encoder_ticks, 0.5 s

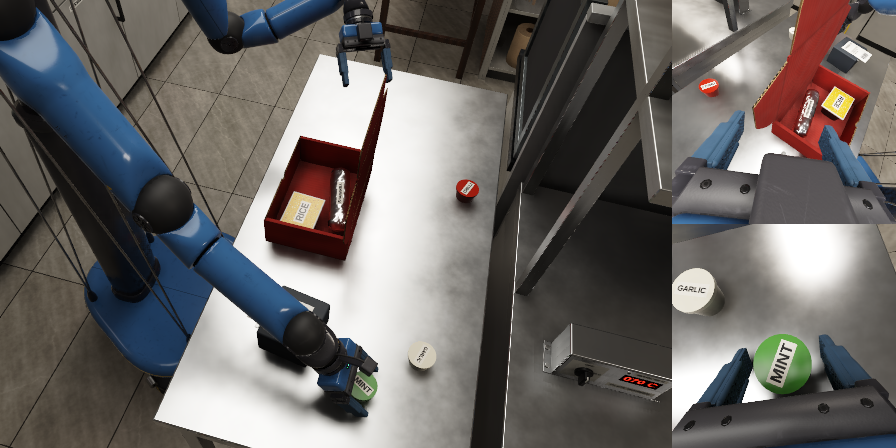R joints 18 37 32 18 -36 151, 715 -374 20, 57 1 -82, 1 -100 0, 82. L joints 29 15 100 58 -104 -70, 545 262 249, 38 -72 -58, -89 -47 -1, 93. Torso joints 815. Base. Camera 696 -756 1067, -11 58 -81, 96 26 6
2247,2470,2410,2248,1634,3767,82,2374,2217,3185,2704,860,1250,93,815,0,0,2048

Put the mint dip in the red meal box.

2247,2470,2409,2248,1634,3766,55,2374,2217,3185,2704,860,1250,93,815,0,0,2048
